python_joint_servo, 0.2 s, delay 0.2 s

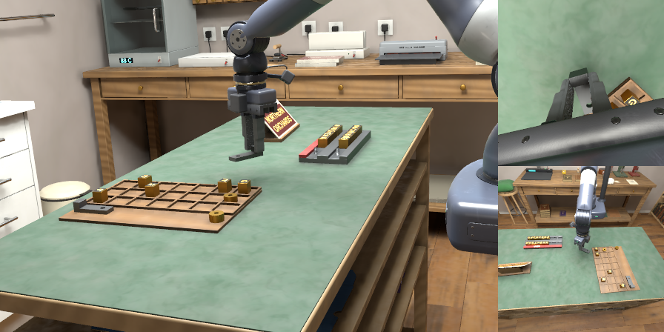R joints 6 50 69 0 60 -70, 597 -54 935, 0 1 -100, -90 44 0, 23. Torso joints 541. Base. Camera 13 1096 1243, 45 -86 -26, -89 -45 -6
arm.servo_j([0.103, 0.878, 1.209, 0.007, 1.054, -1.225])
arm.gripper.move(0.023)
torso.move(0.541)
base.move(0.000, 0.000, 0.000)

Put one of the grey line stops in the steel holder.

arm.servo_j([0.328, 0.859, 1.245, -0.002, 1.040, -1.728])
arm.gripper.move(0.000)
